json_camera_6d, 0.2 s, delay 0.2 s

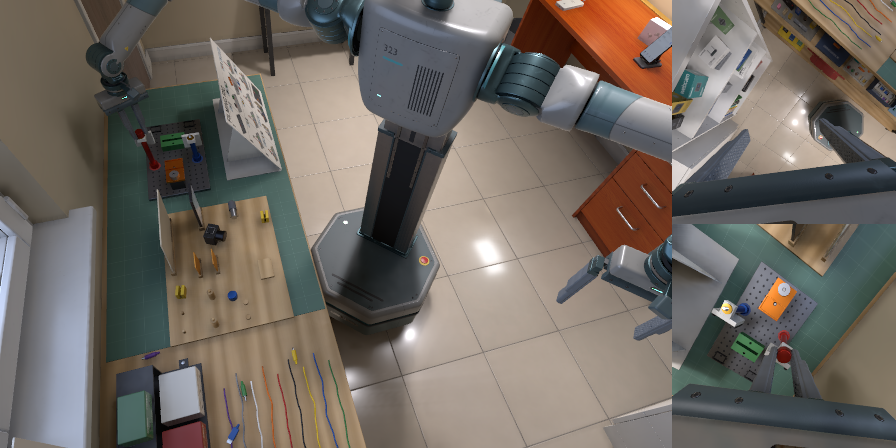R -619 -289 1327, -5 54 84, -74 54 -40, 25. L 483 163 769, -5 54 84, -87 -43 23, 128. Base. Camera 1928, 5 -54 -84
{"right": {"position": [-0.619, -0.289, 1.327], "rotation": [0.669, 0.642, -0.376, -0.742, 0.542, -0.395], "gripper": 0.025}, "left": {"position": [0.483, 0.163, 0.769], "rotation": [-0.484, 0.723, -0.493, -0.874, -0.431, 0.226], "gripper": 0.128}, "base": [0.000, 0.000, 0.000]}

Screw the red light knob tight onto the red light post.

{"right": {"position": [-0.620, -0.289, 1.327], "rotation": [-0.315, 0.788, -0.528, -0.947, -0.295, 0.124], "gripper": 0.021}, "left": {"position": [0.482, 0.162, 0.769], "rotation": [-0.484, 0.723, -0.492, -0.874, -0.431, 0.226], "gripper": 0.128}, "base": [0.000, 0.000, 0.000]}
